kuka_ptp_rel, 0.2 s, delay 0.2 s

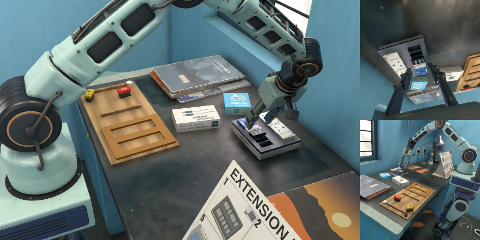R joints 1 50 -5 80 36 58 64, 616 91 92, 0 45 -89, -100 0 0, 53. Torso joints 436. Base. Camera 63 -614 705, 32 75 -58, 92 -40 0

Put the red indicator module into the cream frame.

PTP_REL {A1 -2.56, A2 -2.99, A3 0.88, A4 5.34, A5 0.62, A6 -3.30, A7 0.60}
